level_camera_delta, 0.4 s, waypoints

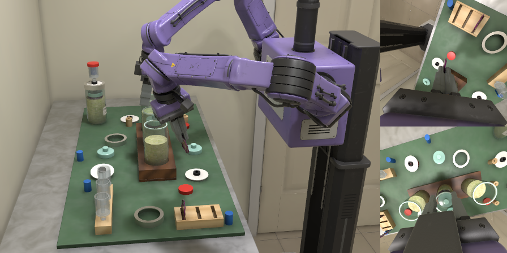R -137 527 1406, -19 98 1, -6 -3 100, 38. L -18 538 1160, 26 95 19, -88 31 -36, 5. Base. Camera 735, 0 40 92, 100 -1 0

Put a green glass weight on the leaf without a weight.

R382589495501444490500 L415462616510476469501 B500500500
